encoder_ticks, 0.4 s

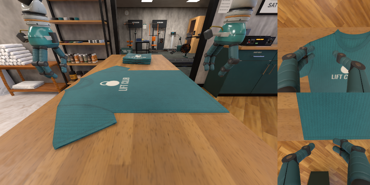R joints 83 56 -67 67 90 -89 26, 575 -296 128, 1 1 -100, 100 5 1, 47, tips 0 -33 145, 12 32 146, -12 32 146. L joints 93 58 -89 64 -77 79 21, 577 319 119, -1 1 -100, 100 -5 -1, 47, tips 0 32 146, 12 -32 146, -12 -32 146. Torso joints 483. Base. Head 0 30. Camera 198 0 243, 87 0 -50, 0 -100 0
2991,2681,1283,2813,3066,1037,2344,47,0,-33,145,12,32,146,-12,32,146,3102,2703,1034,2779,1169,2952,2289,47,0,32,146,12,-32,146,-12,-32,146,483,0,0,2048,2049,2390

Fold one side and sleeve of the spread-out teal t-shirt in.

2989,2663,1281,2778,3061,1043,2360,48,0,-33,145,12,32,146,-12,32,146,3090,2698,1032,2758,1168,2943,2300,47,0,32,146,12,-32,147,-12,-32,147,483,0,0,2048,2050,2390
